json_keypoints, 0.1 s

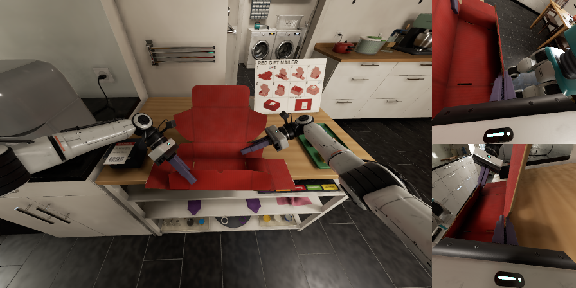R 576 -121 902, -12 88 -45, 97 0 -26, 2. L 437 86 899, -40 -63 -66, -86 1 51, 3. Base. Head 0 45. Camera 152 -1 1363, 71 0 -70, 0 -100 0
{"right": {"points": [590.1, -227.2, 956.0, 565.2, -121.0, 904.8, 586.9, -121.1, 899.0]}, "left": {"points": [484.5, 161.7, 978.9, 426.8, 85.7, 905.2, 446.2, 85.5, 893.7]}, "base": [0.0, 0.0, 0.000], "head": [-0.001, 0.781]}

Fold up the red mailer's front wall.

{"right": {"points": [589.3, -227.0, 955.8, 565.7, -120.8, 904.1, 585.1, -120.9, 899.0]}, "left": {"points": [451.4, 162.9, 988.8, 415.4, 87.6, 902.0, 434.6, 87.5, 896.4]}, "base": [-0.1, 0.1, 0.000], "head": [-0.004, 0.780]}
